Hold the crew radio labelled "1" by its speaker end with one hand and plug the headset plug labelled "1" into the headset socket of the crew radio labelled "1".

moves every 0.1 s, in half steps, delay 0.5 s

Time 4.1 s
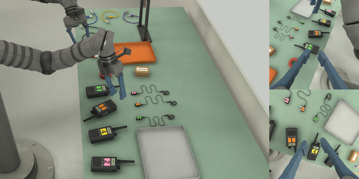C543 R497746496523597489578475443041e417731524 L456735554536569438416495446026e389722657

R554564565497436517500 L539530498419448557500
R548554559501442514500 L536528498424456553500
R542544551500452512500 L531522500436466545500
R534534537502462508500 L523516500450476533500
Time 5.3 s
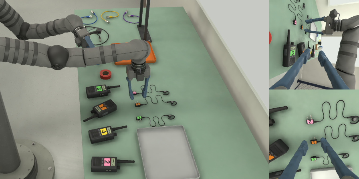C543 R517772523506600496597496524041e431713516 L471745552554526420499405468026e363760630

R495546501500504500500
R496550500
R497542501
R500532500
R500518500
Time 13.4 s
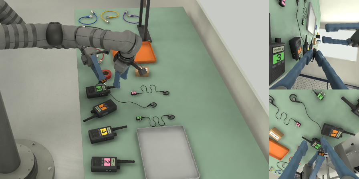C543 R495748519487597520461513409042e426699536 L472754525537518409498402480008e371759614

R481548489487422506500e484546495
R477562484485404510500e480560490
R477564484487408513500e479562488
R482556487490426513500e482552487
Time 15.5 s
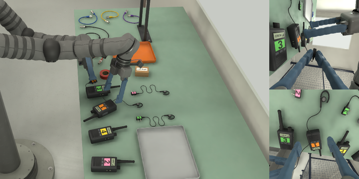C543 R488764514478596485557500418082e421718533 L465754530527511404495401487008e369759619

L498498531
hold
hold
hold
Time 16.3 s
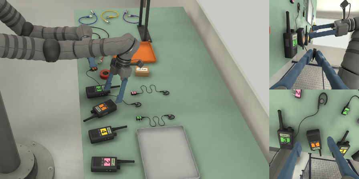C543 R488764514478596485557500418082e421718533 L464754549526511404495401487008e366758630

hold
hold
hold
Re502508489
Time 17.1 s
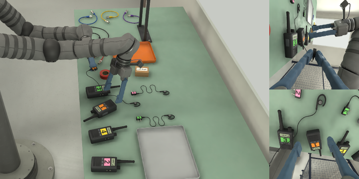C543 R488764514478596485557500418082e421718533 L464754549526511404495401487008e366758630

R488560493523502469500e440606469
R489564496518500474500e445598460
R490562497512500484500
R496550500507500492500
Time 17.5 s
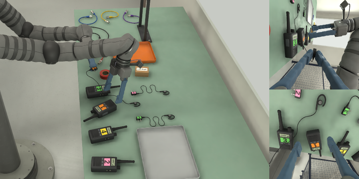C543 R487765514481597487557500418082e419722531 L464754549526511404495401487008e366758630

R498540499
R498526499
hold
hold
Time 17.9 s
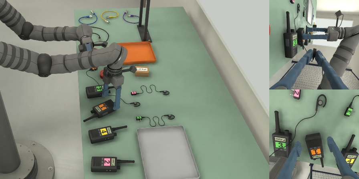C543 R486775513495600497557500418082e411738526 L464754549526511404495401487008e366758630

hold
hold
R500500500500500500460
R500500500500500500460
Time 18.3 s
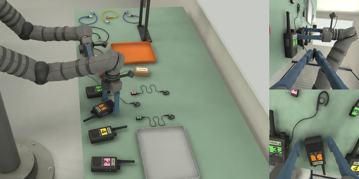C543 R485780512496600498556501417082e409742522 L464754549526511404495401487008e366758630

R500500500500500500460
hold
R500500500500500500460
R500500500500500500490
R500496500500500500490
R500488500500500500490
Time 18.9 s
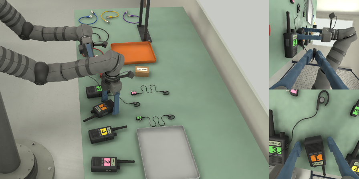C543 R485780512496600498556501417073e409742522 L464754549526511404495401487008e366758630

R504470500501500498500
R510448499504504498500
R520428498508508498500 L502502497
R535416495515516498500e547426535 L505504487499502502500
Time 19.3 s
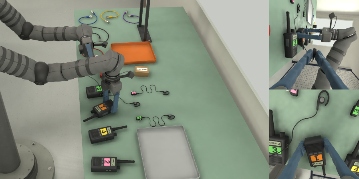C543 R485780512496600498556501417054e409742522 L464754549526511404495401487008e366758630

R543416495518518497500e551418528 L512506468
R540430496517518499500e546424521 L519510444
R529450499513512498500e533442515 L526512425502502501500
R517470499e517466510 L530514411502504501500
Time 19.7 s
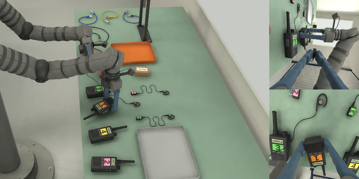C543 R486773512498600501555502416054e411738525 L464754549526511404495401487008e366758630

Re508484507 L532516403502504501500
R503494499500502500500 L532518403501504503500
L530516411
L523512430502502501500
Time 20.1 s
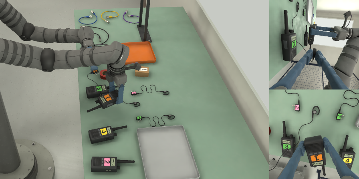C543 R493762511499599511547510412054e419726529 L467755541525511404496401488008e370758625

L517508452
L509504473
hold
hold
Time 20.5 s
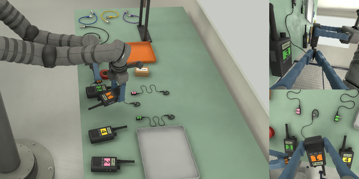C543 R494760512500599512546510412054e419724530 L472758526522511403497401488008e378754614

hold
hold
L505500496499504502500
L510500492499506502500
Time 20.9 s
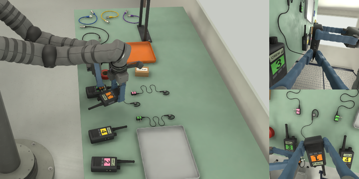C543 R494760512500599512546510412054e419724530 L474759520521512403496401487008e381752610

L513500487
L511502486
L508502486
L507500488
L506500490
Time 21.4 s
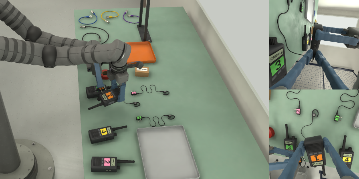C543 R494760511500599512545510412054e419724530 L475759519520512403497401488008e382751609

L505500491
L504500493
hold
hold
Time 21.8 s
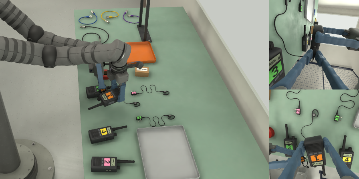C543 R494760512500599512545510412054e419724530 L476759517519512402497401488008e385749607

hold
L502502492498496499500
L506502485499492497500
L510504480499490497500
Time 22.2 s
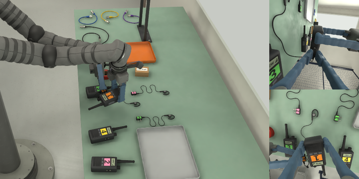C543 R494760511500599511546510412054e420724530 L477759516519512402497401487008e386748606

L512502477499490497500
L512504477498492499500
L513502475500492500500
L514504473500492500500
L514504473
L513504478498494496500
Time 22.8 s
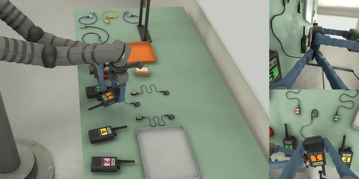C543 R494760511500599511546510412054e420724529 L478759514522511403496401488008e384749604

L512502479496496495500
L511502481497494498500
L511502481502492501500
L510500483507494504500
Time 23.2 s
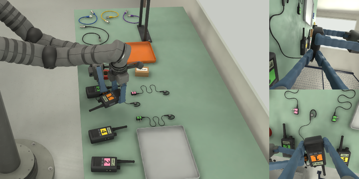C543 R494760509501600509547508412054e420724528 L479760512526510404496401488008e383750603

L509500485509498505500
L507498488503502502500
L506500490498504499500
L503500495498506499500
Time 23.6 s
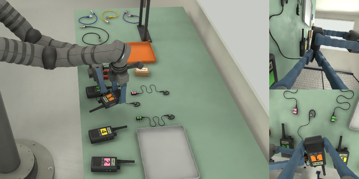C543 R495760509502600509548507412054e420725528 L479760512528508404495401490008e381751602

L498498503500508500500
L496498511499510502500
L492496514499510502500
L493498512
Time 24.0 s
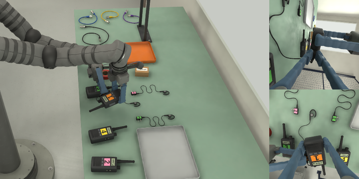C543 R494760509501600510547508412054e420724529 L479760511529512405497401487008e382751602

L492498509501506503500
L494498506
hold
hold
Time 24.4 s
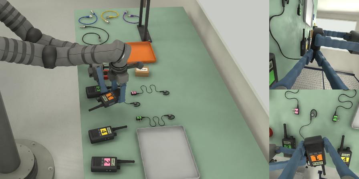C543 R494760511500599511546510412054e420724529 L479760513525511404496401488008e384750604

hold
L496498502498502499513
hold
hold
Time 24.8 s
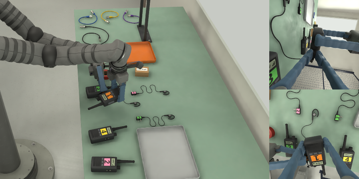C543 R493760512499599512545511411054e420723530 L478760514523511403497401487008e384749605

hold
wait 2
L499500506
L494498517
R496504500497498501500 L488494539e483514525
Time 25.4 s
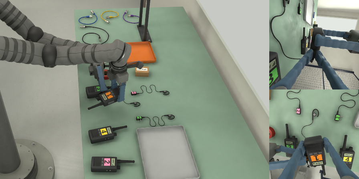C543 R493760512499599512545511411054e420723530 L478759514523511403496401488014e384749605

R490516501495496501500 L479486567e473520545
R477534503489490503500e475540495 L472476590
R464556506484484504500e460566485 L465466609
R458570508482482503500 L464464607
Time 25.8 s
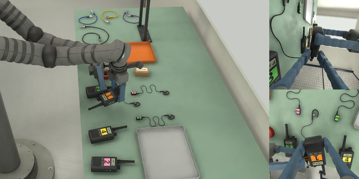C543 R494760511500599512546510412054e419724530 L478759515522511403496401488021e384750606

R461576507484482504500 L470466589
R472570504 L477476561
R486558501493492503500
R494544499
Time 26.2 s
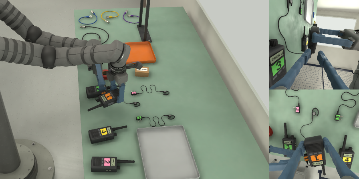C543 R492763512499600508548507413054e416729529 L474757526523511403496401488021e379753615

R497528501
R499516502 L501498503
hold
hold
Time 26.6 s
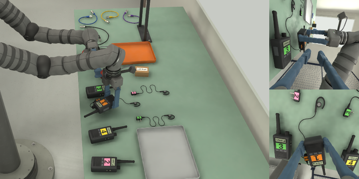C543 R486775513497600499556501417054e410739525 L470752539523511403496401488021e375755624

hold
hold
R500502500501500498526
hold
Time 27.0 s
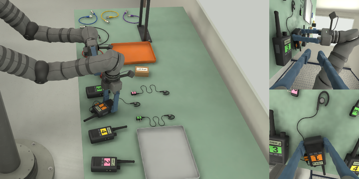C543 R485780513497600498557500418054e409741523 L469751540522511403496401488021e375755625

hold
hold
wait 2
R500494500
R500482500
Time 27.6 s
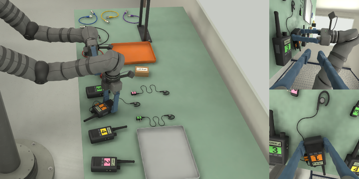C543 R485780513496600498557501418057e409741523 L469751540522511403496401488021e375755625

R503458499
R509432496
R522410490e541434534
R535396484e554412535
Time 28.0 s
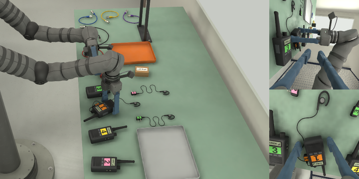C543 R485780513497600498557500418080e409741523 L469751540522511403496401488021e375755625

R540400480e555406528
R536416482e546412525
R524442487e531436518
R514468492
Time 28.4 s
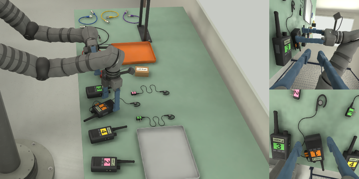C543 R487771512497600499557501418080e412735527 L469751540522511403496401488021e375755625

hold
hold
hold
hold
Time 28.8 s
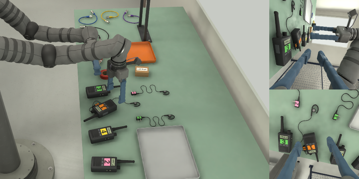C543 R493757509497600499557501418080e420722531 L469751540522511403496401488021e375755625

hold
hold
hold
hold
